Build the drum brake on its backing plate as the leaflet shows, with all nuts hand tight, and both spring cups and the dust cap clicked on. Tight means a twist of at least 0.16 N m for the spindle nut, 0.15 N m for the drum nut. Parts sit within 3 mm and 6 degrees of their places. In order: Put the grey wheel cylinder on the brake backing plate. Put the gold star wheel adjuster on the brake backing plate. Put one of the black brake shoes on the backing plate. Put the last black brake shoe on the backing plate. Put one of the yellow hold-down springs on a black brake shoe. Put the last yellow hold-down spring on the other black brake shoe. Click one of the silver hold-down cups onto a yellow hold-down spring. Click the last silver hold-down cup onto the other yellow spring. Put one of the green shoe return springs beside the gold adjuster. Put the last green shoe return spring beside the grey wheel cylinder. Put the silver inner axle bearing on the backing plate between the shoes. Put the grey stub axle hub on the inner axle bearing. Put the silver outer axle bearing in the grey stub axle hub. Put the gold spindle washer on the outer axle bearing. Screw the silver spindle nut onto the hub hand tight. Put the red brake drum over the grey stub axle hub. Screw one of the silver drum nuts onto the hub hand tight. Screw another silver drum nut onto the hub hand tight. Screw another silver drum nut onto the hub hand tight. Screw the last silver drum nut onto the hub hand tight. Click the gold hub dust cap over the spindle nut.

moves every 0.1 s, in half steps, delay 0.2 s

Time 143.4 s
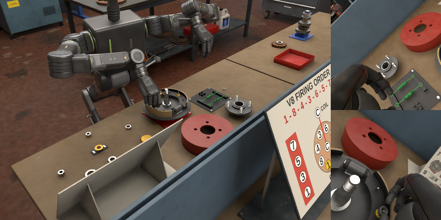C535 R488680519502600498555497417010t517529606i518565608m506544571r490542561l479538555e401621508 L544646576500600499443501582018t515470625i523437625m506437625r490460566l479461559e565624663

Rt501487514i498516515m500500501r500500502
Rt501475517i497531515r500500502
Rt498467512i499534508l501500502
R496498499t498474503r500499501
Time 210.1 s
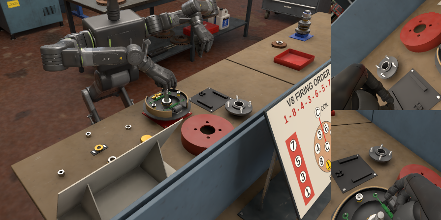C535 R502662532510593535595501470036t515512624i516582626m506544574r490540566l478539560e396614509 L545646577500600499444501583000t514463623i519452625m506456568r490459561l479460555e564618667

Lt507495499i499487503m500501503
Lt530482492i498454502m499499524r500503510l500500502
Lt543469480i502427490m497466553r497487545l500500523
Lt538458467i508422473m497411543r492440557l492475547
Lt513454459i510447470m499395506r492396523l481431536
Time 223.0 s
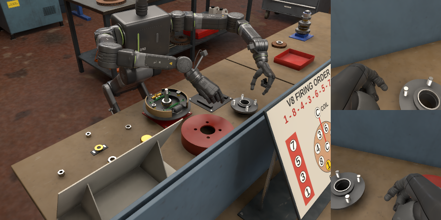C535 R560675523539586533562502422031t515515624i515578625m506544574r490540566l478539560e445621527 L611681547459584463436502576031t515485624i515422626m506457574r490460566l478461560e601637662

R570544498507500488500 L488522497495502507500
R539540498503500493500 L492516499
R513522499 L494508500
R503508499
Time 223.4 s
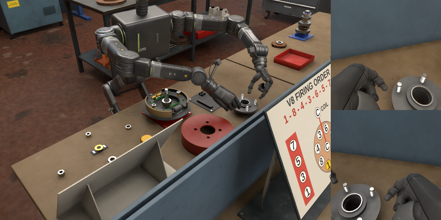C535 R578684523546580539563501423031t515515624i515578625m506544574r490540566l478539560e461633532 L608686546453579462437500578031t515485624i515422626m506457574r490460566l478461560e601640661

R496498499499502497500
hold
hold
R498496499
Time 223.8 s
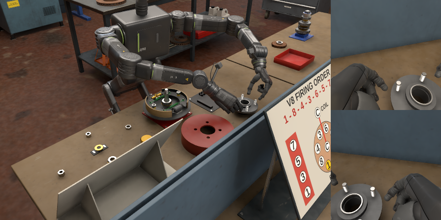C535 R579686523547579538563500422031t515515624i515578625m506544574r490540566l478539560e463636533 L608686546453579461437500578031t515485624i515422626m506457574r490460566l478461560e601641661

hold
hold
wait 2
R497512501 L494514500
R499528502 L492530499e499506491
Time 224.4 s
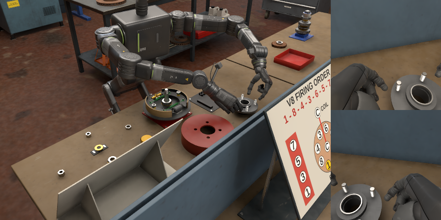C535 R579686523547579538563500422031t515515624i515578625m506544574r490540566l478539560e463636533 L608686546453579462437500578031t515485624i515422626m506457574r490460566l478461560e601641661

R500540504 L490540498
R506536507e516518509 L490534494500500500500
R514522514e523510513 L481524488
R520508521 L474510483
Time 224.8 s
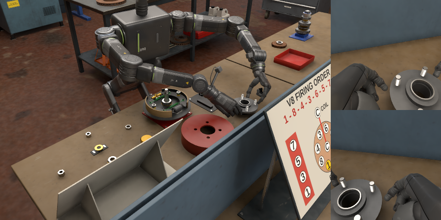C535 R579692523547579538563500422031t515515624i515578625m506544574r490540566l478539560e463639533 L607692546453579461437500578031t515485624i515422626m506457574r490460566l478461560e600642660

R513498516 L479496487
R505496509
L493492497
Ri501499500 Lt502499500
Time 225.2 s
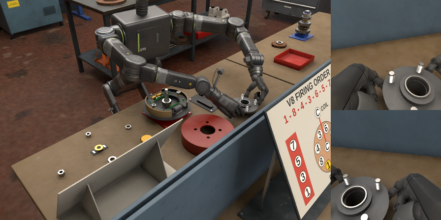C535 R582695525547580538563500422033t513514624i514579625m506544574r490540566l478539560e467640535 L604695543453579462437500578032t513486624i515421625m506457574r490460566l478461560e600643658

Rt503502501
R500490506 L494490498t503498500
R500482506t504502501 L494482498
R500474506t504503500 L494472498t504498500
R500466504t505503500i502498500 L493464497
R500458506 L492456499i501502500
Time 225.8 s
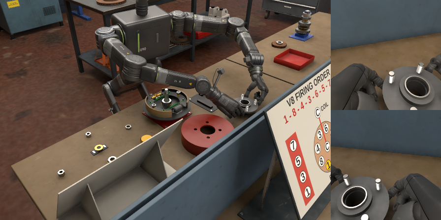C535 R582694526547580538563500422033t513514625i514580625m506544574r490540566l478539560e467640535 L604695543453580462437499578032t513486624i515421625m506457574r490460566l478461560e600643658

R498450506i502497500 L492452499t505498501
R500454506t506503500 L493454497
Lt506498500
Ri501496500 Li501503500
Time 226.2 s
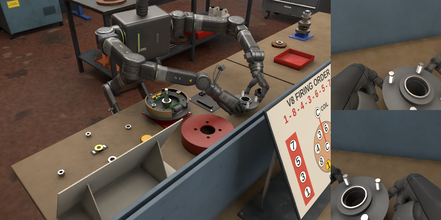C535 R583689525547580538563500422033t513514625i515580625m506544574r490540566l478539560e466637535 L604690543453580462437500578032t513485624i514420625m506457574r490460566l478461560e600641659

Lt507498500i502503500
Rt506503500
Rt506503499
R491478507 L484478498t506497500
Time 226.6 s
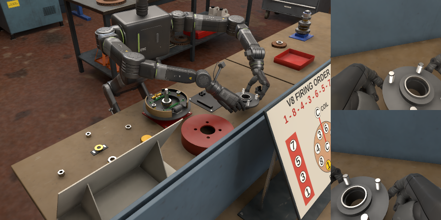C535 R583687525547580538563500422032t514514625i515580625m506544574r490540566l478539560e466636534 L604687543453580462437500578032t514485624i515421625m506457574r490460566l478461560e600640659

R476466506i502496499 L468468498i501503499
R459450505t506503500e464464481 L450450495
R444440506i501496500 L435438496
R433430506t506504500 L426430496t506497499i501503500
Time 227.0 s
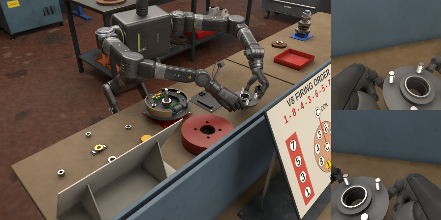C535 R581685525547580538563500422032t515515624i515579625m506544574r490540566l478539560e464635533 L602686543453579462437499578032t515486625i515421625m506457574r490460566l478461560e600639659

R429428506 L422428497e500466496
R429428506 L422428497
R429428506t506504500 L422426497t506497500
R429426506i501495500e430460491 L420426496500502500500
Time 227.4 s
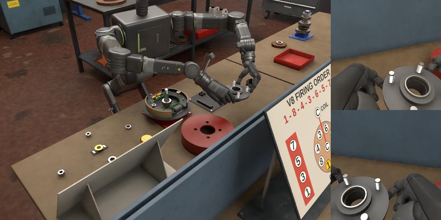C535 R568675525547580538562500422032t515515624i515579625m506544574r490540566l478539560e451627528 L590675543453580462437500578031t515485624i515421625m506457574r490460566l478461560e601634660

R429426506e431458496 L420426496i501503501
R427426505 L419426498
R427428505 L419428498t506496500
R425430504501500498500 L417430497497502501500
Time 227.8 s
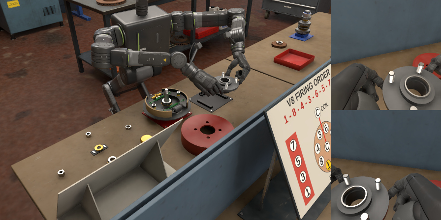C535 R554662525547580538562500422032t515515624i515579625m506544574r490540566l478539560e436619526 L576663543453580463437499578031t515485624i515421625m506457574r490460566l478461560e600628658

R421438505t506504501 L413438497e488462465
R416450505 L406450497t506496501
R409462507 L401462499
R407474506500500500500t506505500i502495500 L399476499i501504499
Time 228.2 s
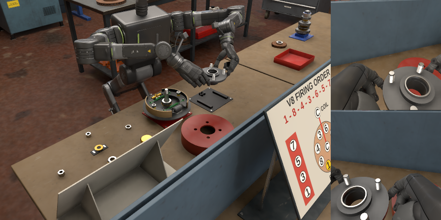C535 R539651525548579538562500421032t515514624i515579626m506544574r490540566l478539560e421615526 L561652542452579462438500578031t515485624i515421626m506457574r490460566l478461560e599622653

R407482506e416504520 L397482498t507496500
R410486505t506506499 L399488499
R407490506 L399490499
R407492506 L399492499498502499500t507495500e470478436
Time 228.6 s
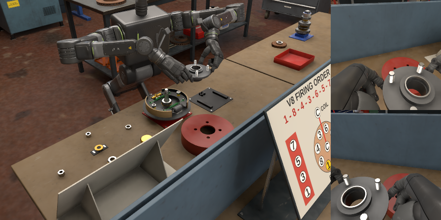C535 R521647524548579537561500421032t515514625i515579626m506544574r490540566l478539560e404616529 L543648542452579462438500578031t515486625i515422625m506457574r490460566l478461560e596618644

R409494507i501495499 L399492499e464476434
R415504507 L408504500e461482435
R426518507 L418520500i502503500
R449534508500500500500 L442534500t507496499
